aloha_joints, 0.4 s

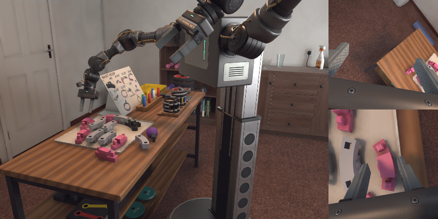R joints 84 58 -122 69 -30 25 -121, 578 -493 105, 28 37 -88, 80 -60 0, 46. L joints 18 136 -7 144 -24 -1 -22, 419 376 522, 73 -16 -66, -3 -98 21, 110. Torso joints 782. Base. Camera 698 1063 597, -35 -88 -31, -93 37 0
[0.309, 2.373, -0.131, 2.511, -0.419, -0.017, -0.384, 1.00, 1.470, 1.009, -2.129, 1.207, -0.524, 0.441, -2.105, 0.42, 0.782, 0.000, 0.000, 0.000]

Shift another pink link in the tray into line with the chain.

[0.307, 2.373, -0.129, 2.511, -0.419, -0.017, -0.383, 1.00, 1.400, 0.981, -2.120, 1.151, -0.473, 0.451, -2.106, 0.42, 0.782, 0.000, 0.000, 0.000]
